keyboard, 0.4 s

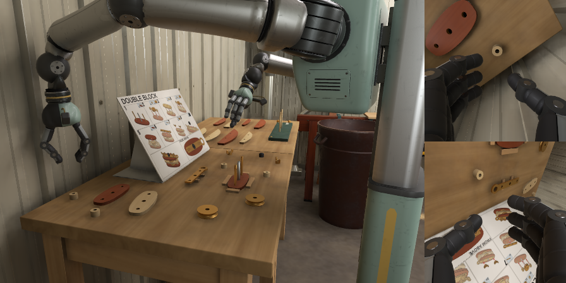R 78 201 1136, -38 67 -64, -6 -70 -71, 32, tips 0 -26 145, 23 24 147, 0 24 147, -23 24 147. L -391 236 788, 3 100 2, -88 4 -47, 31, tips 0 25 145, 23 -24 146, 0 -24 146, -23 -24 146. Base. Camera 361, 0 24 97, 100 0 0

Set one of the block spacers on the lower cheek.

R> a14 r25 s126 i4 q20 j8 L> s1
